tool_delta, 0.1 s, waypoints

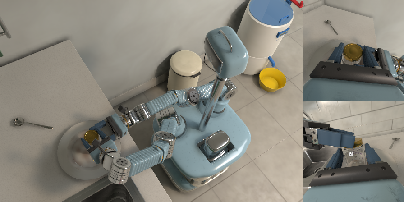R -201 1103 495, -82 -10 -57, -57 0 82, 67. L -215 1069 479, -57 37 73, 79 0 61, 59. Camera 2098, 2 85 52, 100 -2 0

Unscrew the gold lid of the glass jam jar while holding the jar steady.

R500498500501500500490 L499502500536500485487
